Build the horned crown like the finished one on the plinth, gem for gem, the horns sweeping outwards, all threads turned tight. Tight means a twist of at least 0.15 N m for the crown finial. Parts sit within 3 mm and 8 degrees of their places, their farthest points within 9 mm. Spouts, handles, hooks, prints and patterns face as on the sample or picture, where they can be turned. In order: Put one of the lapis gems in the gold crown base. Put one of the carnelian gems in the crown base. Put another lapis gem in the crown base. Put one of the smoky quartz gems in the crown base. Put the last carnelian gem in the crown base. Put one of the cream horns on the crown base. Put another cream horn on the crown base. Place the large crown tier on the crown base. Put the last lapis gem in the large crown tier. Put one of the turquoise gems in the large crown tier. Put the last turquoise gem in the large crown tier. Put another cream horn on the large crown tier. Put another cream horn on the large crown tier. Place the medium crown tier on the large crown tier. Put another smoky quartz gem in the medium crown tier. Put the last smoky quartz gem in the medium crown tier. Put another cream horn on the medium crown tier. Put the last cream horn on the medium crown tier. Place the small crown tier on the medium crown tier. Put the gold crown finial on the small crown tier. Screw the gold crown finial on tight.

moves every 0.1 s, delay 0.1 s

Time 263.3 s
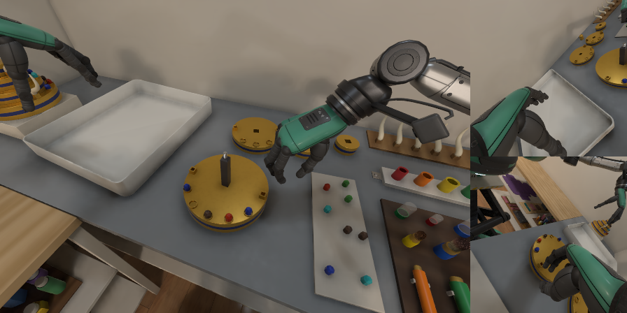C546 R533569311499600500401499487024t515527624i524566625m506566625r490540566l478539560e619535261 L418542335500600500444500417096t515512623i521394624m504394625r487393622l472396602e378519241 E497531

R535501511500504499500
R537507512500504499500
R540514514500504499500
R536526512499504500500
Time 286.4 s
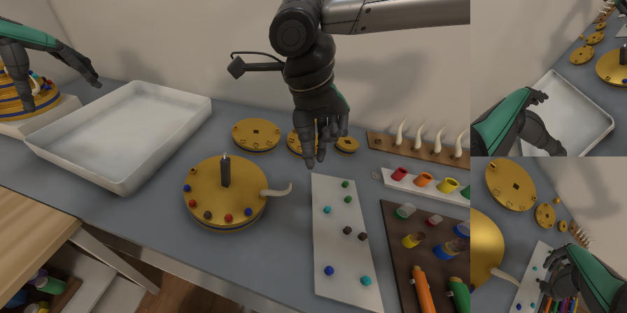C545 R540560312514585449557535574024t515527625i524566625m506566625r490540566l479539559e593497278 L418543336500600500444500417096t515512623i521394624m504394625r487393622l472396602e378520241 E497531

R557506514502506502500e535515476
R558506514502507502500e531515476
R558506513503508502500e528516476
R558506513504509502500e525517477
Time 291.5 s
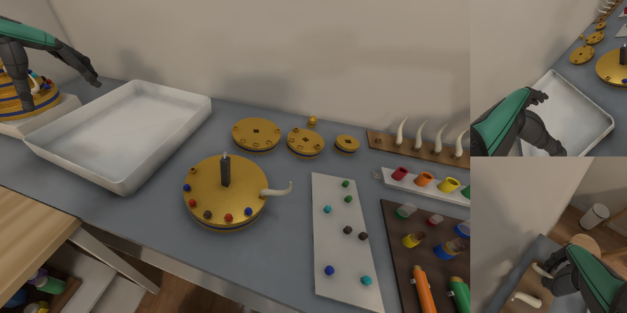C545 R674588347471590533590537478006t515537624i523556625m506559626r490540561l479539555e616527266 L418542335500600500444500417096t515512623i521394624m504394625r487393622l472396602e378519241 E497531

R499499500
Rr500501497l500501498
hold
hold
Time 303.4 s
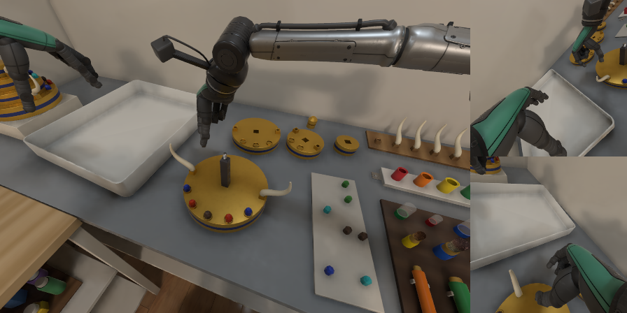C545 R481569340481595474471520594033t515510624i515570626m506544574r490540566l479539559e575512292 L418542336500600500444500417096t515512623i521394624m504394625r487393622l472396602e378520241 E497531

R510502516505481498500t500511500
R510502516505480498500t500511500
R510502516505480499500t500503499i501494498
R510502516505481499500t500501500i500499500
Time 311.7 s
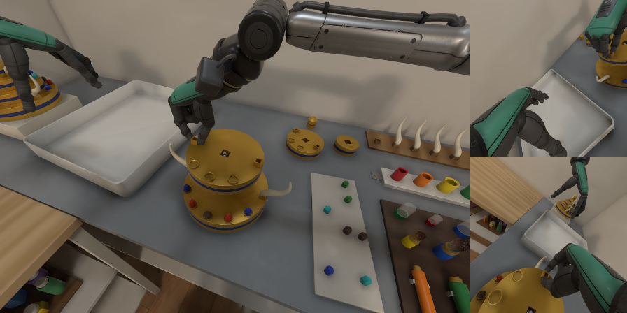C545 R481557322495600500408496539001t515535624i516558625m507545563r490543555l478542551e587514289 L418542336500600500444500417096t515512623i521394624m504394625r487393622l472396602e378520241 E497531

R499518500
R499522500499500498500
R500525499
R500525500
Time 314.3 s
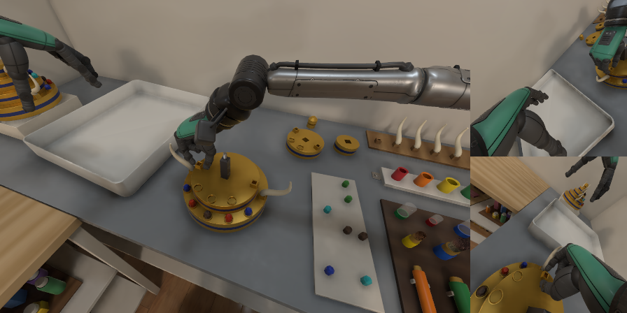C545 R480574322500600498408501539010t515529624i515564626m507544570r490541562l478539556e584520291 L418542335500600500444500417096t515512623i521394624m504394625r487393622l472396602e378519241 E497531

R500470500r500500502l501500502
R500463500m499500502r500500502e500484497
R500461500m499500502r500500502l501500502e499483497
R500465500m500500502e499485497
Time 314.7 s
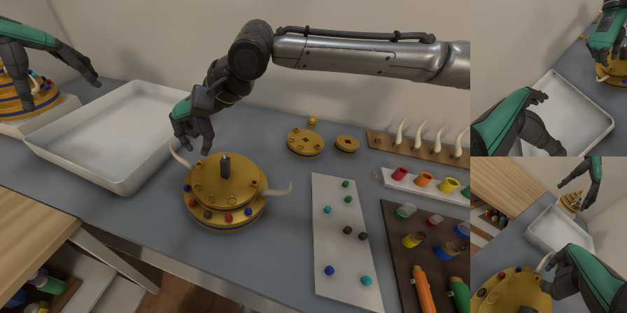C545 R481561322500600498408501539010t515529624i515564626m506544572r490541565l479539559e584514290 L418542335500600500444500417096t515512623i521394624m504394625r487393622l472396602e378519241 E497531

R500474500499500500500m500500502r500499501
R500484500
R500493499
hold
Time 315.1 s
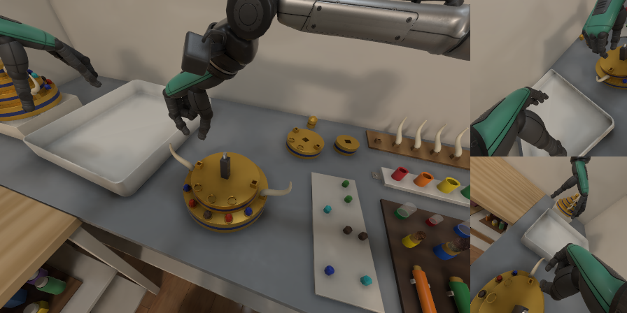C545 R481554322500600497408501539010t515529624i515564626m506544574r490540566l479539559e583512289 L418542335500600500444500417096t515512623i521394624m504394625r487393622l472396602e378519241 E497531

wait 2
Rt500499500i500502500m500500501
Rt500490502i500513502m500500509
Rt500476502i502526502m499513533
Rt500465499i505532500m497541547
Rt501470497i506527497m498553539
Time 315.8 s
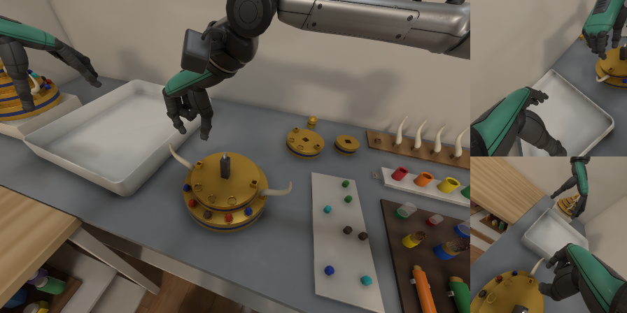C545 R481553322500600497408501539037t515514627i516583628m505548597r490540566l479539559e583511289 L418542335500600500444500417096t515512623i521394624m504394625r487393622l472396602e378519241 E497531

Rt501480496i506517496m501549517
Rm502525502
Rt500496499m502513499
Rm501505500
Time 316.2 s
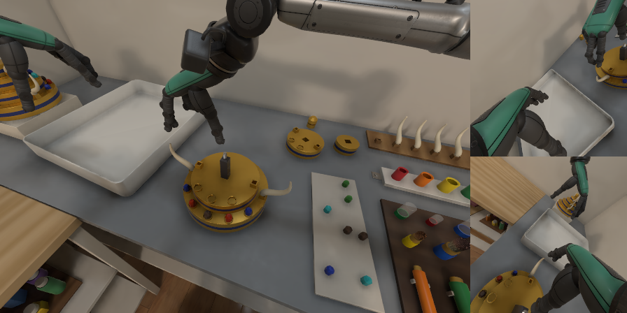C545 R481553322500600497408501539096t515489623i523602626m505601625r490540566l479539559e583511289 L418542335500600500444500417096t515512623i521394624m504394625r487393622l472396602e378519241 E497531

hold
R502499498500499500500t500512502i501497500m500491501
R507499495500497500500t500517502i501491500m500487501
R513498490501493500500t500516501m500488500
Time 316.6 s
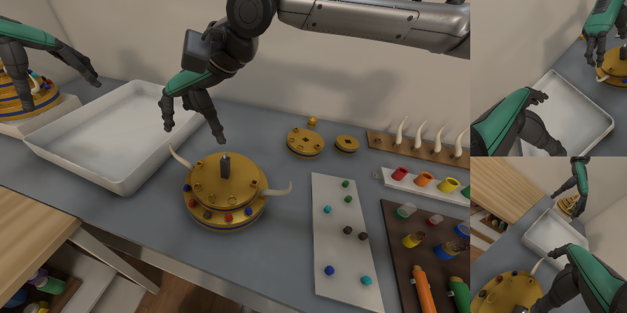C545 R481553322500600497408501538096t515490623i523600626m506604625r490540566l479539559e584511289 L418542335500600500444500417096t515512623i521394624m504394625r487393622l472396602e378519241 E497531

R520498485501489500500t500511500m500489500
R525498481500486500500t500510500i500494499m500489500
R527498479500485500500t500513500i500490500m500488500
R528499478500485500500t500512500i500489500m500488500
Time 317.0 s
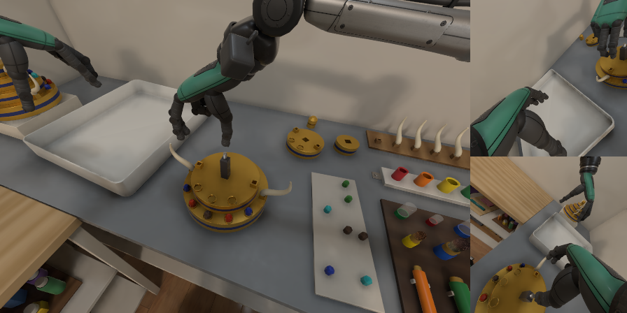C545 R489553315500600499403501523063t515510625i524589626m506586626r490540566l479539559e593515285 L418542335500600500444500417096t515512623i521394624m504394625r487393622l472396602e378519241 E497531

R528500478500484500500t500510500i500489500m500488500e525508485
R528501478499484500500t500509500i500489500m500487500e522506485
R528501478499484500500t500508500i500488500m500494500
R528504478500485500500t500503500i500494500m500494500
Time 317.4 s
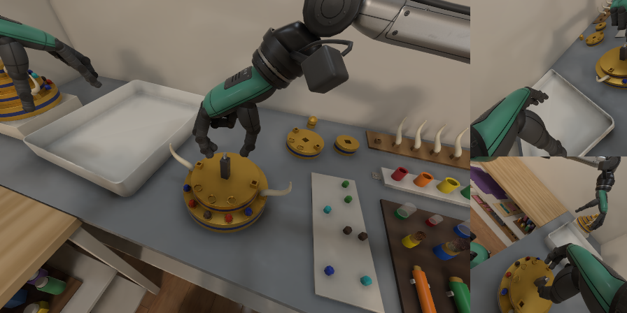C545 R499553308500600499400500504038t515521625i524577626m506572626r490540566l479539559e601518281 L418542336500600500444500417096t515512623i521394624m504394625r487393622l472396602e378519241 E497531

R528506478500484500500t500503500i500493500
R528507478500484500500t500505499i500496499m500495499
R528508478499484499500t500502500m500499500
R528510478499485499500i500499500
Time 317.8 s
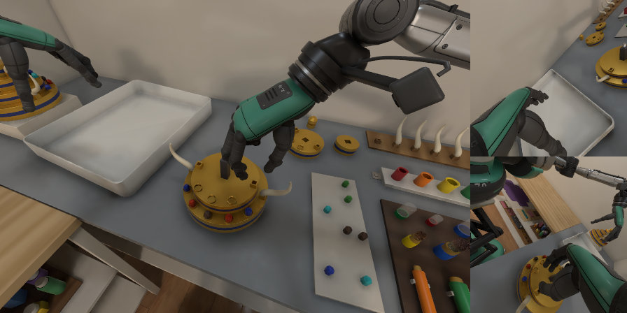C545 R511555299500600500402500482025t515527625i524567626m506566626r490540566l479539559e609522274 L418542336500600500444500417096t515512623i521394624m504394625r487393622l472396602e378519241 E497531

R528513478499485500500t500499500m500501500
R527514479500485500500
R525515480500486500500
R522516482500488499500
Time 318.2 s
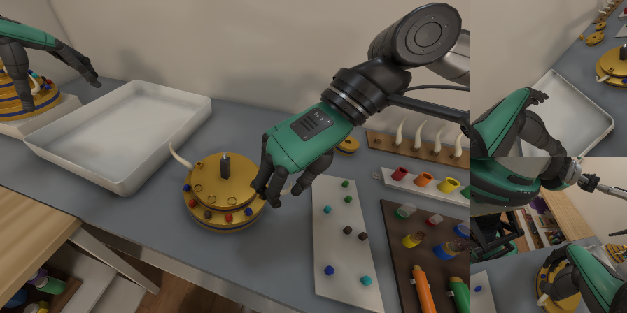C545 R523561290500600501409500459024t515528624i524566626m506566625r490540566l479539559e618527264 L418542336500600500444500417096t515512623i521394624m504394625r487393622l472396602e378519241 E497531

R519515484499489500500
R519516485499489500500
R522519483499488500500
R525524481500487499500
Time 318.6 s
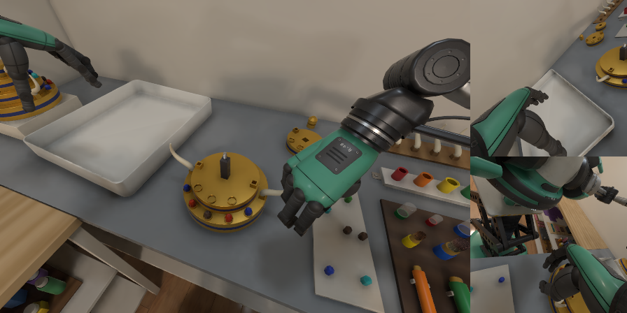C545 R532567283499600500416500445024t515528624i524566626m506566625r490540566l479539559e622530257 L418542336500600500444500417096t515512623i521394624m504394625r487393622l472396602e378519241 E497531

R526527479500486500500
R523528481500486500500
R519528484500489500500
R513524490500493499500
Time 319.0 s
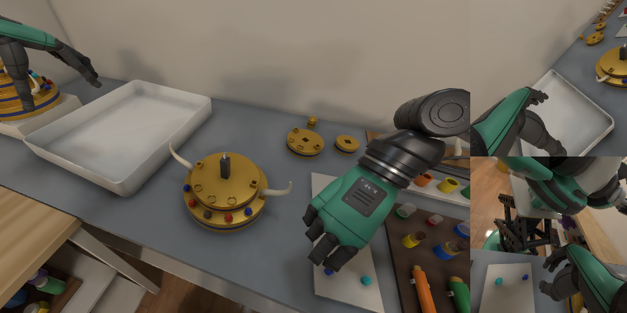C545 R541578276499600500428500430024t515527624i524566626m506566625r490540566l479539559e626532248 L418542336500600500444500417096t515512623i521394624m504394625r487393622l472396602e378520242 E497531

R507519495500496499500
R502512498
hold
R500501500
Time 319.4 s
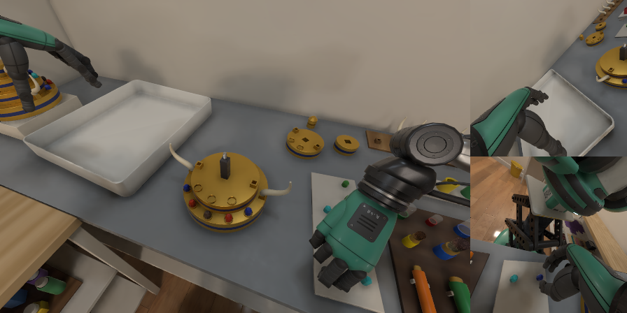C545 R544585273500600500432500427024t515527624i524566626m506566625r490540566l479539559e626533247 L418542336500600500444500417096t515512623i521394624m504394625r487393622l472396602e378519241 E497531

hold
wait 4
R500505500
R500510500499500501500t500503500i500496500m500497500
R500513500t500505500i500494500m500495500
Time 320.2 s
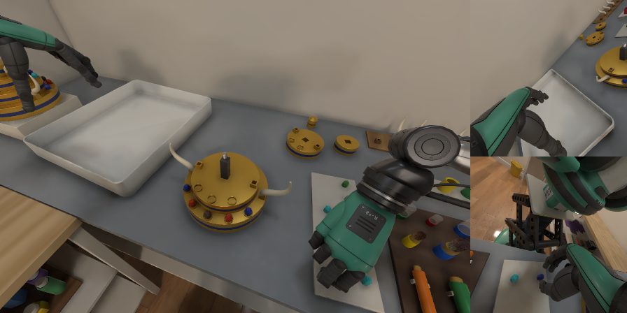C545 R544587274500600500432500427024t515528624i524566626m506566625r490540566l479539559e626533247 L418542336500600500444500417096t515512623i521394624m504394625r487393622l472396602e378519241 E497531

R500512500500500500500i500494500m500495500
R500507500t500504500i500494500m500495500
R500502499t500504500i500494500m500495500
Rt500504500i500494500m500495500
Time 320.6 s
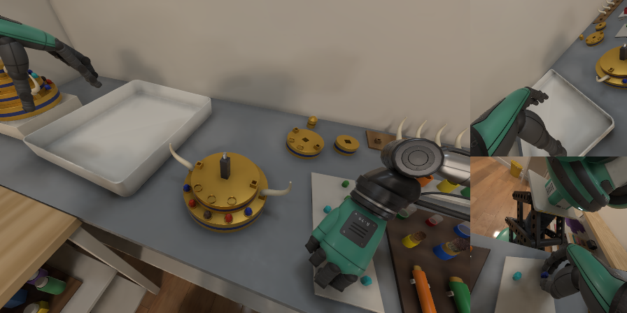C545 R544591274500600500432500427012t515533624i524559626m506560625r490540566l479539559e626534247 L418542336500600500444500417096t515512623i521394624m504394625r487393622l472396602e378519241 E497531

Rt500504500i500493500m500495500
R500500500t499500500i500497500m500495500
Rt500504499i499497499m500498499
Rt501509497i498496498m500497498r500500498l500501498
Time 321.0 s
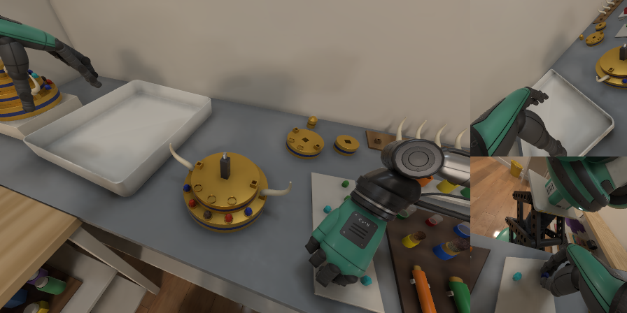C545 R544591274500600500432500427006t515534625i525554627m506556626r490540566l479539559e626534247 L418542336500600500444500417096t515512623i521394624m504394625r487393622l472396602e378519241 E497531

Rt501514495i498495497m500497497r500500497l501500497
Rm500496497l501500497
R500495500t501511496i499494497r500500497l501500497
R500488500t501510497m500494497r500500497
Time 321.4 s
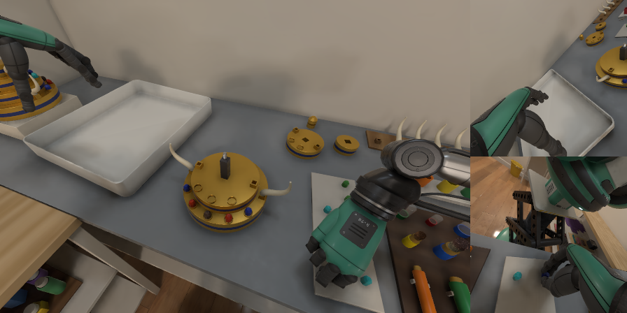C545 R544591274500600500432500427005t515536624i524555626m506557625r490540563l479539557e626534247 L418542336500600500444500417096t515512623i521394624m504394625r487393622l472396602e378519241 E497531

R496477502l500500498e499492504
R489467505r500500497l500500498
R478465511
R466472517r500501497l500501498
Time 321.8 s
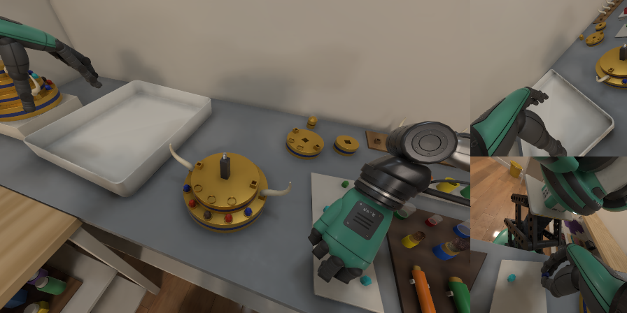C545 R541581275500600500432500427005t515536624i524554625m507557625r490540560l479539554e624532253 L418542336500600500444500417096t515512623i521394624m504394625r487393622l472396602e378520242 E497531

R457480522
R453485524e469496550
R452487524r500501499l500501499e465494547
R452488524e462494543
